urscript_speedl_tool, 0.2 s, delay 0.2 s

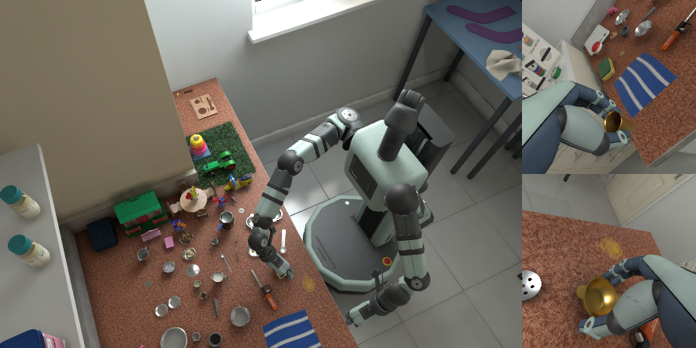R 57 1539 464, 1 100 0, 80 0 -61, 60, tips 13 3 105, 20 76 105, 5 75 105, -8 34 56. L 280 1365 258, 0 100 0, 90 0 45, 19, tips 13 -21 104, 20 -53 106, 5 -53 105, -8 -35 50. Base. Camera 1557, -1 87 50, 100 1 0

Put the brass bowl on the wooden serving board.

speedl(in_tool([0.000, 0.000, 0.000, 0.00, 0.00, 0.00]), a=5) # right
rq_move(97) # right
set_thumb([0.000, 0.007, 0.000]) # right
set_index([0.000, -0.012, 0.000]) # right
set_middle([0.000, -0.015, 0.000]) # right
set_ring([0.000, 0.000, 0.000]) # right
speedl(in_tool([0.000, 0.000, 0.000, 0.00, 0.00, 0.00]), a=5) # left
rq_move(242) # left
set_thumb([0.000, 0.000, 0.000]) # left
set_index([0.000, 0.000, 0.000]) # left
set_middle([0.000, 0.000, 0.000]) # left
set_ring([0.000, 0.000, 0.000]) # left
set_base([0.000, 0.000, 0.00])
